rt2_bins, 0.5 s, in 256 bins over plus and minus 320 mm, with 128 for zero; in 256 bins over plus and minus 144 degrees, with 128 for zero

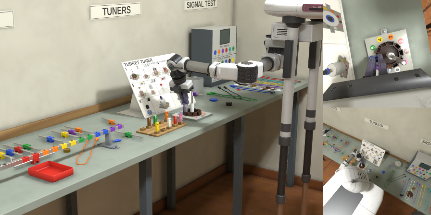R 586 306 69, 0 -38 -93, -100 0 0, 8. Base. Camera -793 2336 659, 58 -78 -24, -80 -60 -1

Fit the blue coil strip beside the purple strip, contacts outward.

0 128 128 128 128 128 128 202 128 128 128
